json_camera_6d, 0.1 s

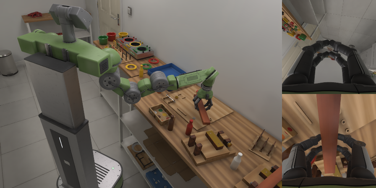R 398 88 1320, -3 80 59, 100 3 2, 34, tips 18 -24 145, 18 26 146, -18 26 146, -18 -24 145. L -709 -361 1620, -6 15 99, -87 49 -13, 0, tips 18 8 146, 18 -6 146, -18 -6 146, -18 7 146. Base. Camera 961, 4 -80 -59
{"right": {"position": [0.398, 0.088, 1.320], "rotation": [0.001, -0.595, 0.804, 0.999, 0.028, 0.019], "gripper": 0.034, "thumb": [0.018, -0.024, 0.145], "index": [0.018, 0.026, 0.146], "middle": [-0.018, 0.026, 0.146], "ring": [-0.018, -0.024, 0.145]}, "left": {"position": [-0.709, -0.361, 1.620], "rotation": [0.498, 0.861, -0.101, -0.865, 0.486, -0.125], "gripper": 0.000, "thumb": [0.018, 0.008, 0.146], "index": [0.018, -0.006, 0.146], "middle": [-0.018, -0.006, 0.146], "ring": [-0.018, 0.007, 0.146]}, "base": [0.000, 0.000, 0.000]}

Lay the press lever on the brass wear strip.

{"right": {"position": [0.404, 0.102, 1.283], "rotation": [0.200, -0.569, 0.797, 0.979, 0.150, -0.139], "gripper": 0.020, "thumb": [0.018, 0.019, 0.118], "index": [0.018, -0.032, 0.101], "middle": [-0.018, -0.032, 0.100], "ring": [-0.018, 0.032, 0.102]}, "left": {"position": [-0.709, -0.361, 1.620], "rotation": [0.498, 0.861, -0.103, -0.865, 0.486, -0.126], "gripper": 0.000, "thumb": [0.018, 0.005, 0.145], "index": [0.018, -0.002, 0.145], "middle": [-0.018, -0.002, 0.144], "ring": [-0.018, 0.003, 0.144]}, "base": [0.000, 0.000, 0.000]}
